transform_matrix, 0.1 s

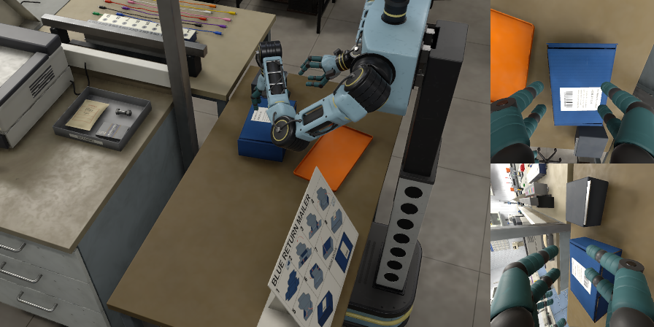R 339 -213 181, 85 5 -53, -52 -4 -85, 36, tips 19 -26 131, 19 26 131, -19 26 131, -19 -26 131. L 410 -4 191, 0 0 -100, 100 7 0, 76, tips 19 46 131, 19 -46 131, -19 -46 131, -19 46 131. Base. Camera -50 1432 1491, 25 -64 -72, -94 -33 -4
right matrix: 0.062 -0.524 0.849 0.339 -0.998 -0.044 0.046 -0.213 0.013 -0.850 -0.526 0.181; gripper: 0.036; thumb: 0.019 -0.026 0.131; index: 0.019 0.026 0.131; middle: -0.019 0.026 0.131; ring: -0.019 -0.026 0.131
left matrix: -0.075 0.997 -0.001 0.410 0.997 0.075 0.000 -0.004 0.000 -0.001 -1.000 0.191; gripper: 0.076; thumb: 0.019 0.046 0.131; index: 0.019 -0.046 0.131; middle: -0.019 -0.046 0.131; ring: -0.019 0.046 0.131
base: 0.000 0.000 0.000

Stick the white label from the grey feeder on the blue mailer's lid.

done
